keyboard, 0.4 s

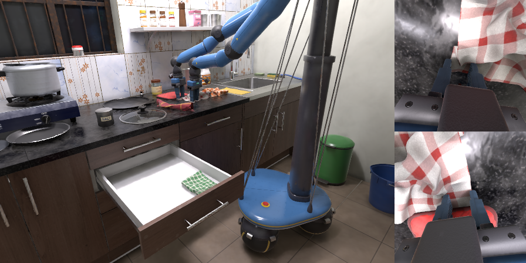R -127 360 1562, 7 100 -4, -65 1 -76, 34. L -32 363 1474, -6 100 6, 63 -1 77, 32. Base. Camera 1182, -1 37 93, 100 4 0

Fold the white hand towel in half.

R> d1 f2
